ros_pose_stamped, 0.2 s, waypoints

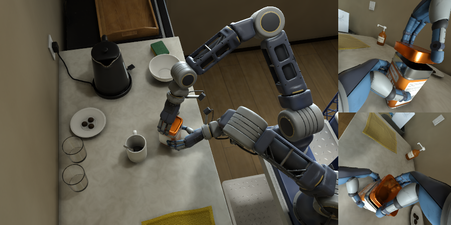R 641 -259 140, -1 -14 -99, 62 78 -11, 78, tips 13 -7 104, 18 83 105, 3 84 106, -11 83 103. L 626 -257 54, 74 -58 -35, -61 -79 0, 68, tips 13 0 104, 18 -81 105, 4 -81 105, -10 -80 102. Camera 769 359 1178, -11 -54 -84, -98 18 1
right_pose: {position: {x: 0.6407, y: -0.2593, z: 0.1397}, orientation: {x: 0.326, y: 0.943, z: -0.068, w: 0.019}}
right_gripper: {position: 0.0776}
right_thumb: {thumb_x: 0.0128, thumb_y: -0.0069, thumb_z: 0.1044}
right_index: {index_x: 0.0177, index_y: 0.0828, index_z: 0.1053}
right_middle: {middle_x: 0.0035, middle_y: 0.0838, middle_z: 0.1057}
right_ring: {ring_x: -0.0105, ring_y: 0.0826, ring_z: 0.1028}
left_pose: {position: {x: 0.6260, y: -0.2568, z: 0.0540}, orientation: {x: 0.776, y: -0.267, z: 0.541, w: 0.185}}
left_gripper: {position: 0.0681}
left_thumb: {thumb_x: 0.0128, thumb_y: -0.0003, thumb_z: 0.1042}
left_index: {index_x: 0.0179, index_y: -0.0807, index_z: 0.1052}
left_middle: {middle_x: 0.0035, middle_y: -0.0813, middle_z: 0.1050}
left_ring: {ring_x: -0.0104, ring_y: -0.0799, ring_z: 0.1023}

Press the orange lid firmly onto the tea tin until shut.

right_pose: {position: {x: 0.6402, y: -0.2580, z: 0.1328}, orientation: {x: 0.326, y: 0.941, z: -0.086, w: 0.030}}
right_gripper: {position: 0.0629}
right_thumb: {thumb_x: 0.0131, thumb_y: 0.0131, thumb_z: 0.1073}
right_index: {index_x: 0.0170, index_y: 0.0698, index_z: 0.1067}
right_middle: {middle_x: 0.0034, middle_y: 0.0797, middle_z: 0.1062}
right_ring: {ring_x: -0.0107, ring_y: 0.0798, ring_z: 0.1026}
left_pose: {position: {x: 0.6259, y: -0.2567, z: 0.0540}, orientation: {x: 0.776, y: -0.267, z: 0.541, w: 0.185}}
left_gripper: {position: 0.0531}
left_thumb: {thumb_x: 0.0129, thumb_y: -0.0233, thumb_z: 0.1032}
left_index: {index_x: 0.0168, index_y: -0.0684, index_z: 0.1062}
left_middle: {middle_x: 0.0033, middle_y: -0.0750, middle_z: 0.1050}
left_ring: {ring_x: -0.0102, ring_y: -0.0768, ring_z: 0.1025}
